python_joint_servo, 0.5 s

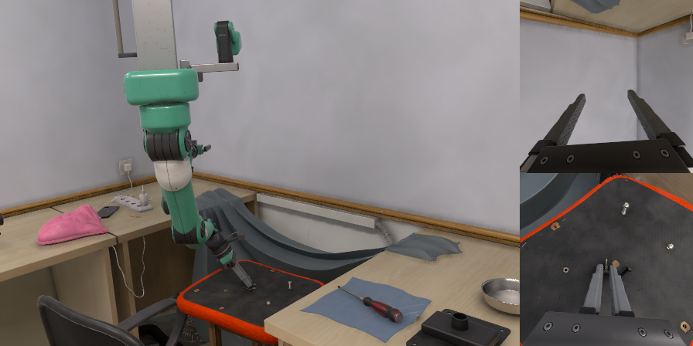R joints -70 17 61 146 76 91, 243 92 649, 53 -12 -84, -23 -97 0, 12. L joints 70 8 128 0 -51 0, 172 674 1050, 34 94 -7, -94 34 0, 80. Torso joints 220. Base. Camera -53 -1433 1399, 22 95 -22, 97 -24 -5
right.servo_j([-1.229, 0.288, 1.072, 2.550, 1.332, 1.597])
right.gripper.move(0.012)
left.servo_j([1.222, 0.141, 2.238, 0.001, -0.882, 0.002])
left.gripper.move(0.080)
torso.move(0.220)
base.move(0.000, 0.000, 0.000)

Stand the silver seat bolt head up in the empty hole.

right.servo_j([-1.231, 0.271, 1.145, 2.557, 1.376, 1.559])
right.gripper.move(0.008)
